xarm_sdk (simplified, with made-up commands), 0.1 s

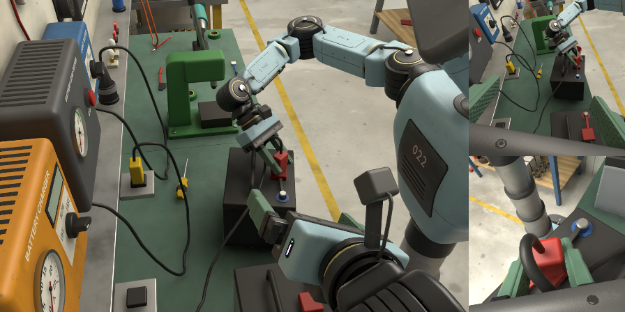R 297 -218 217, -49 58 -65, 77 64 0, 35. L 404 204 546, 6 -91 -42, -92 11 -38, 110. Camera 533 503 920, -12 -73 -67, -99 16 0
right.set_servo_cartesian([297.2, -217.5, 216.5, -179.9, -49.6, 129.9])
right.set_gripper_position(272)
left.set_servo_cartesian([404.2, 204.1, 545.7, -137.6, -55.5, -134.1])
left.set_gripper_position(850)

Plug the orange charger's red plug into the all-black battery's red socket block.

right.set_servo_cartesian([297.2, -217.5, 207.1, -179.6, -49.5, 129.6])
right.set_gripper_position(6)
left.set_servo_cartesian([404.1, 204.2, 545.7, -137.5, -55.5, -134.1])
